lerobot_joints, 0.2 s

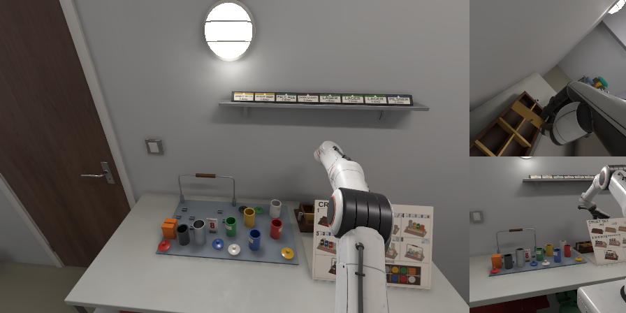R joints 12 49 57 -63 83 56, 760 -276 153, -10 -2 -99, 15 -99 0, 0, tips 21 56 176, 33 77 178, 9 76 178, -14 61 80, -31 59 72. Torso joints 572. Base. Camera 33 163 785, 87 7 -49, 8 -100 0
{"j1.pos": 11.7, "j2.pos": 48.6, "j3.pos": 56.8, "j4.pos": -63.3, "j5.pos": 83.1, "j6.pos": 56.3, "grip.pos": 0, "thumb_x.pos": 21.3, "thumb_y.pos": 55.8, "thumb_z.pos": 176.1, "index_x.pos": 33.1, "index_y.pos": 77.2, "index_z.pos": 178.0, "middle_x.pos": 8.6, "middle_y.pos": 76.4, "middle_z.pos": 178.1, "ring_x.pos": -14.2, "ring_y.pos": 61.2, "ring_z.pos": 79.6, "little_x.pos": -31.1, "little_y.pos": 59.0, "little_z.pos": 72.3, "t1.pos": 571.9, "forward.pos": 0.0, "left.pos": 0.0, "turn_left.pos": 0.0}

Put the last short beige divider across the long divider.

{"j1.pos": 13.5, "j2.pos": 52.8, "j3.pos": 51.4, "j4.pos": -64.5, "j5.pos": 85.7, "j6.pos": 55.5, "grip.pos": 0, "thumb_x.pos": 22.5, "thumb_y.pos": 71.9, "thumb_z.pos": 170.0, "index_x.pos": 31.5, "index_y.pos": 68.7, "index_z.pos": 174.8, "middle_x.pos": 8.0, "middle_y.pos": 68.1, "middle_z.pos": 174.3, "ring_x.pos": -14.6, "ring_y.pos": 60.9, "ring_z.pos": 79.7, "little_x.pos": -30.5, "little_y.pos": 59.0, "little_z.pos": 72.4, "t1.pos": 572.0, "forward.pos": 0.2, "left.pos": -0.1, "turn_left.pos": 0.0}
